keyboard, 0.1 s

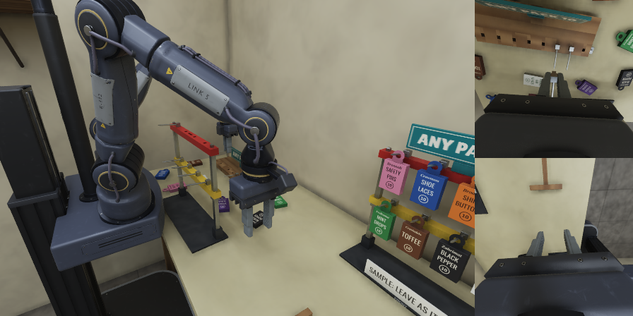R 38 335 433, 0 100 0, -85 0 -53, 40. L -52 391 1057, 0 100 -3, 53 -2 -85, 13. Base. Camera 559, -1 38 92, 100 2 0

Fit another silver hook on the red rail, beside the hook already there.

L> a5 r18 s13 x13
